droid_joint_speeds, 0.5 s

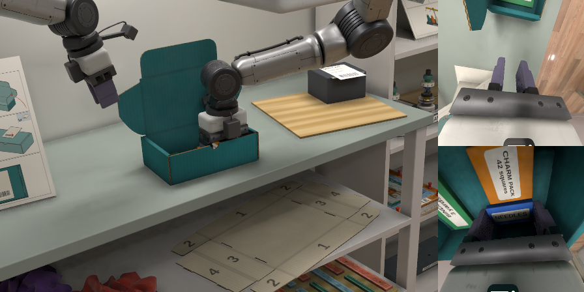R joints 31 20 -79 93 35 -81 76, 350 -41 18, -1 0 -100, -7 -100 0, 74. L joints 75 52 -109 117 74 -54 -28, 403 198 197, -2 -26 -97, -100 9 -1, 24. Torso joints 567. Base. Camera -766 697 603, 77 -50 -39, -56 -83 -5

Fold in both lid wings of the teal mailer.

[0.07, 0.05, 0.00, 0.20, 0.06, -0.14, 0.07, 0.16, 0.00, 0.00, 0.00, 0.00, 0.00, 0.00, 0.00, 0.75, -0.001, 0.000, 0.000, 0.000]
